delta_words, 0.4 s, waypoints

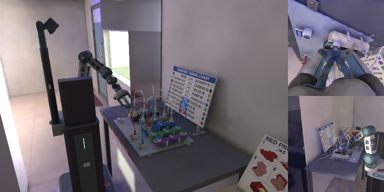R -126 616 1588, 56 75 -35, 83 -51 24, 4, tips 0 -10 159, 9 0 160, 0 14 157, -13 0 158. Base. Camera 728, -1 32 95, 100 2 0

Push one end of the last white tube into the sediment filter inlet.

R down 2 tipaway 0 close 4t500509495i487500493m500491496r508500496 B500500500
